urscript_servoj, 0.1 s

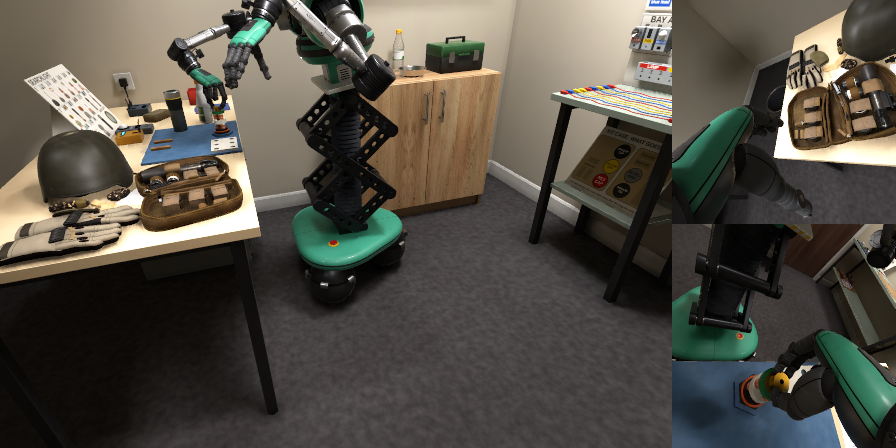R joints 92 19 -96 71 124 -87 -100, 459 -10 869, 0 0 -100, -85 52 0, 19, tips 14 30 124, 24 62 125, 6 64 125, -10 40 61, -21 40 55. L joints -13 54 57 133 54 -105 33, 346 478 1032, 0 1 -100, -85 -53 -1, 96, tips 15 12 123, 21 -106 124, 4 -106 125, -12 -107 122, -28 -104 102. Torso joints 232. Base. Camera 388 1541 1207, -19 -84 -51, -97 25 -5
servoj([1.6112, 0.3333, -1.6732, 1.2374, 2.1644, -1.5115, -1.7529]) # right
rq_move(206) # right
set_thumb([0.014, 0.030, 0.124]) # right
set_index([0.024, 0.062, 0.125]) # right
set_middle([0.006, 0.064, 0.125]) # right
set_ring([-0.010, 0.040, 0.061]) # right
set_little([-0.021, 0.040, 0.055]) # right
servoj([-0.2273, 0.9452, 0.9909, 2.3287, 0.9436, -1.8344, 0.5843]) # left
rq_move(0) # left
set_thumb([0.015, 0.012, 0.123]) # left
set_index([0.021, -0.106, 0.124]) # left
set_middle([0.004, -0.106, 0.125]) # left
set_ring([-0.012, -0.107, 0.122]) # left
set_little([-0.028, -0.104, 0.102]) # left
set_torso([0.232])
set_base([0.000, 0.000, 0.0000])

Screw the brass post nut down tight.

servoj([1.6326, 0.5387, -1.6982, 1.5028, 2.1462, -1.1560, -1.3007]) # right
rq_move(246) # right
set_thumb([0.016, 0.040, 0.121]) # right
set_index([0.023, 0.058, 0.124]) # right
set_middle([0.006, 0.059, 0.123]) # right
set_ring([-0.010, 0.041, 0.058]) # right
set_little([-0.021, 0.040, 0.053]) # right
servoj([-0.2245, 0.9484, 0.9938, 2.3293, 0.9470, -1.8385, 0.5857]) # left
set_torso([0.230])
